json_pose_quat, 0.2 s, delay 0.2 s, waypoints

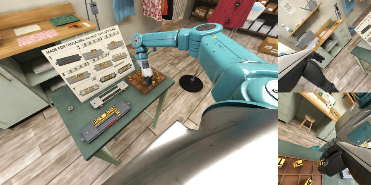R 431 -344 67, 1 -1 -100, -92 40 -1, 13, tips 15 32 124, 24 60 125, 6 60 125. L 503 352 420, 0 0 -100, -100 0 0, 96, tips 15 12 123, 21 -106 124, 4 -106 125. Base. Head -38 52. Camera 119 -46 519, 49 -38 -79, -61 -79 0
{"right": {"position": [0.431, -0.344, 0.067], "rotation": [0.003, -0.547, 0.837, -0.005], "gripper": 0.013, "thumb": [0.015, 0.032, 0.124], "index": [0.024, 0.060, 0.125], "middle": [0.006, 0.060, 0.125]}, "left": {"position": [0.503, 0.352, 0.420], "rotation": [0.000, 0.707, -0.707, 0.000], "gripper": 0.096, "thumb": [0.015, 0.012, 0.123], "index": [0.021, -0.106, 0.124], "middle": [0.004, -0.106, 0.125]}, "base": [0.000, 0.000, 0.000], "head": [-0.660, 0.906]}

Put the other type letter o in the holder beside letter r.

{"right": {"position": [0.406, -0.212, 0.068], "rotation": [0.027, -0.658, 0.752, -0.027], "gripper": 0.000, "thumb": [0.016, 0.041, 0.121], "index": [0.023, 0.055, 0.124], "middle": [0.006, 0.055, 0.123]}, "left": {"position": [0.504, 0.352, 0.420]}, "head": [-0.658, 0.905]}
